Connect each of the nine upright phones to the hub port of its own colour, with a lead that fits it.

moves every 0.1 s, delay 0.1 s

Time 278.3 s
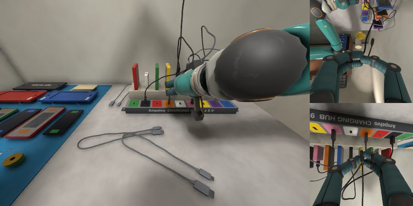C533 R518539328486550585402505481001t500492645i512511646m488510647e599494271 L523453326564577499505497600000t500506630i512496631m488496631e436445285 E500533

R516513510502504506500 L488514501479475501500e485503499
R515518511502504506500 L486516501475470501500e481503499
R510520510502504505500 L485516500473468501500
R505519507 L484519501472467502500
R501511505 L484516501473466502500
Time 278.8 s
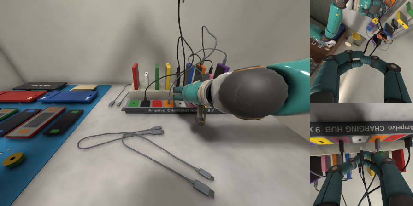C533 R525547333487546588401496488001t500492645i512511646m488510647e603499266 L516461327562578499456536582000t500506630i512496631m488496631e428447285 E500533

R501505502 L485516501473466502500
L485518501473466501500e484503496
L485518501473466501500e483501496
R499500500500500501500 L485517500474466501500
L485519501474466502500
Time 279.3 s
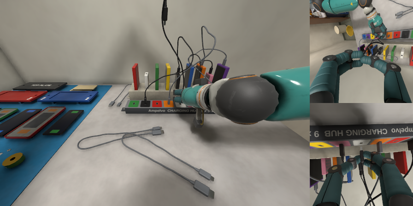C533 R525549334487546588401496487001t500492645i512511646m488510647e603501266 L508470327560580499421559517000t500506630i512496631m488496631e419449283 E500533

R500499501500500500500 L485516501474466502500
L485516501475467501500
Rm500470482 L486515500477470501500e487500495
L489512500483477501500e490498495
L494507500489484501500
